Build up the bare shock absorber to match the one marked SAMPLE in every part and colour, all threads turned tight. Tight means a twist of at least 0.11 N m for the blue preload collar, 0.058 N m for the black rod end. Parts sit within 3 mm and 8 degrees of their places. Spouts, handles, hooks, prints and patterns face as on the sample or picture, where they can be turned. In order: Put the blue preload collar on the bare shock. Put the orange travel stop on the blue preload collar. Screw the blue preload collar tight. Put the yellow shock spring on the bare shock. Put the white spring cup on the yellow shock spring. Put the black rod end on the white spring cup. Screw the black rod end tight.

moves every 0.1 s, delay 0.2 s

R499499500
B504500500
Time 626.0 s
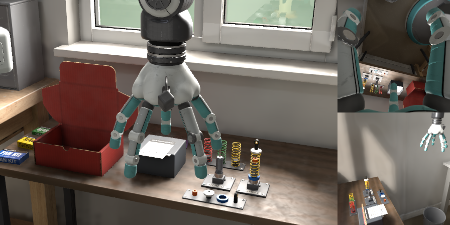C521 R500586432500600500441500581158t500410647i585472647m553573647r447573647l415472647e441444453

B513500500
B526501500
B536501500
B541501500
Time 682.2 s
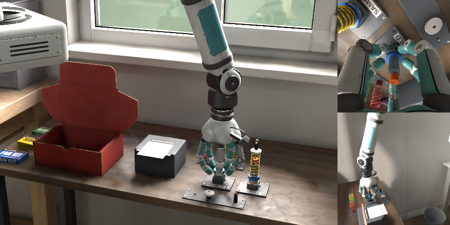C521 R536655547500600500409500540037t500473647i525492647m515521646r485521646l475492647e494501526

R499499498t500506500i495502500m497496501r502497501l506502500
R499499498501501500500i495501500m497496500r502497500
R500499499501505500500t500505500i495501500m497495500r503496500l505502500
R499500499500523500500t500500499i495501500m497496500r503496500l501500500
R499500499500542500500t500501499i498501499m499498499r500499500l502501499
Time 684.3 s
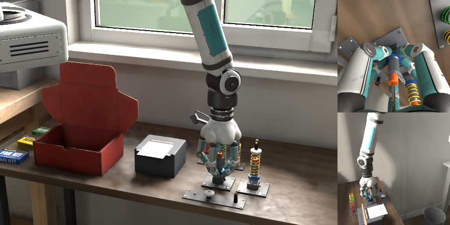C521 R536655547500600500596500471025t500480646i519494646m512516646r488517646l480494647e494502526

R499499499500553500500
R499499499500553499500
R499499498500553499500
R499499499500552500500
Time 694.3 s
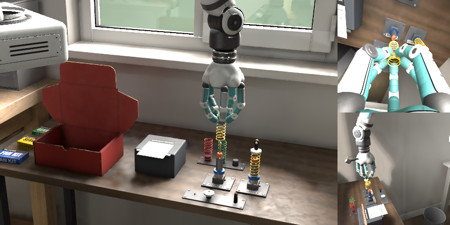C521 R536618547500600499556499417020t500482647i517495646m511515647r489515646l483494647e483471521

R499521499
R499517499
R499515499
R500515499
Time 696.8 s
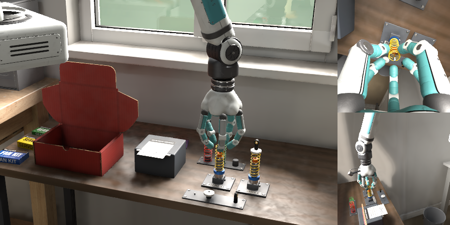C521 R536633547501600500559500420037t500474647i525492647m515521647r484521647l475492647e489483523

R489494471500482500500
R489502470500482500500
R490512473500482500500
R491520477500482500500
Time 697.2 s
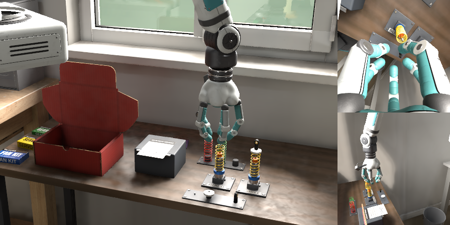C521 R532626538500600500577500437037t500474647i525492647m515521647r484522647l475492647e487474518

R493527483500482500500
R495530488500482500500
R497531493499482500500
R498531496500484500500
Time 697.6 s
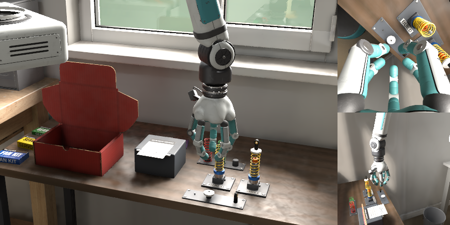C521 R529635529500600500592500460037t500474647i525492647m515521647r484522647l475492647e490478514

R498527498500491500500
R499520499
R500510500
hold
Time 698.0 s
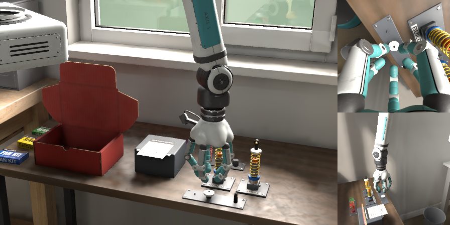C521 R528648527499600500598500481037t500474647i525492647m515521647r484522647l475492647e495490515

R499499499
hold
hold
hold
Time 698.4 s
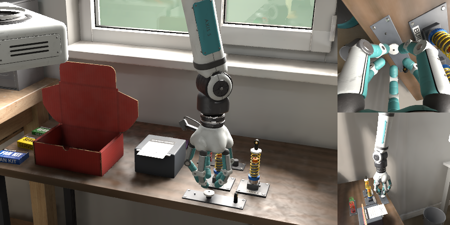C521 R528651527500600500598500481037t500474647i525492647m515521647r484522647l475492647e496492515

R500507500
R500514500
R499517499
R499516499
R500512500
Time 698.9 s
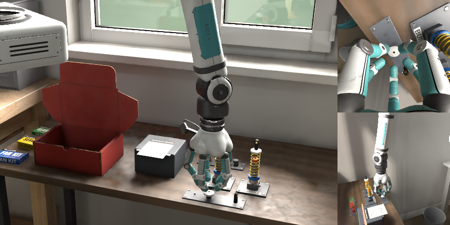C521 R528654527500600500598500481037t500474647i525492647m515521647r484522647l475492647e497495515

R500508500
hold
R499500499
hold
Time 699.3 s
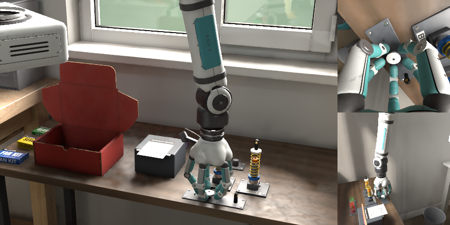C521 R528660527500600500598500481037t500474647i525492647m515521647r484522647l475492647e498500516

hold
Rt500503500i498501500m498498500r502498500l503501500
Rt500506500i495502500m497495500r504495500l506502500
Rt500506500i495502500m497495500
Rt500506499i494502499m496495499r504495499l506502499
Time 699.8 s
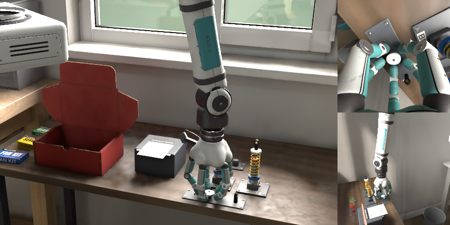C521 R528660527500600500598500481036t500474647i525492647m515521647r484521647l476492647e498501516

Rt500505499i494501499m496495499r504495499l505502499
Rt500502499i498500499m498498499r502497499l503501499
Rt500505497i494502497m496494496r504494496l507502496
Rt500507496i491503495m494491494r506491494l510503494
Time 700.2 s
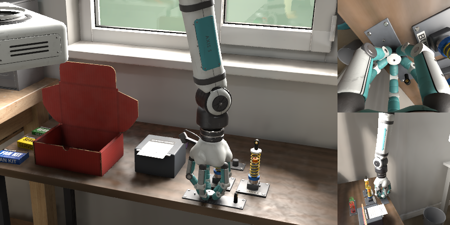C521 R528660527500600500598500481025t500480647i520494647m512517647r488517647l481494647e498501516

Rl509503495
hold
Rm494493496r505493496
Rt500505498i494501497m496495497r503495497l505502497
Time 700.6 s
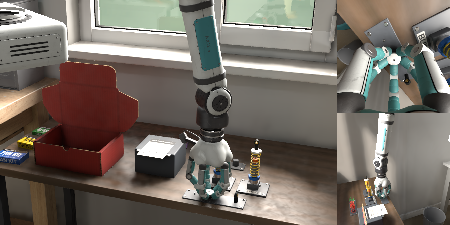C521 R528660527500600500598500481023t500481647i519494646m512515646r489516646l482494646e498501516

hold
R499498499
R499492499500498500500
R500485500500496500500
R500481500500491500500
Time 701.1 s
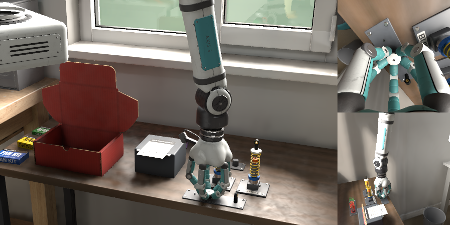C521 R528660527500600500598500481023t500480647i519494646m512516647r489516646l482494646e498500516

R499479499500485500500
R500479499500482500500
R500479499500481500500
R499479500500482500500
